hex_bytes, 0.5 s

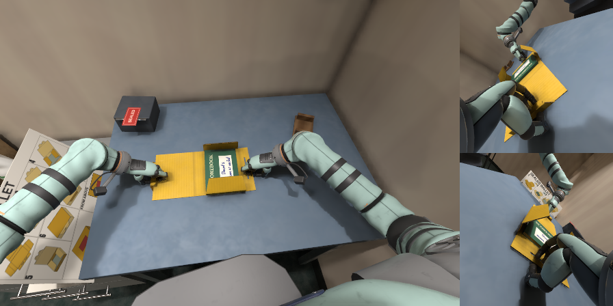R 89 611 337, -16 99 2, -98 -16 9, 5, tips 15 26 91, 15 53 92, 5 36 62. L -213 612 310, 10 100 2, -97 10 -23, 8, tips 15 -25 90, 15 -55 92, 6 -36 62. Base. Head -17 50. Camera 1391, 2 82 57, 100 -3 0

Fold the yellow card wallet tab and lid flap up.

7FD81282480B802802EEC800800800800800800800800800800800800800800800E43800800800800800800800800800800800800800800
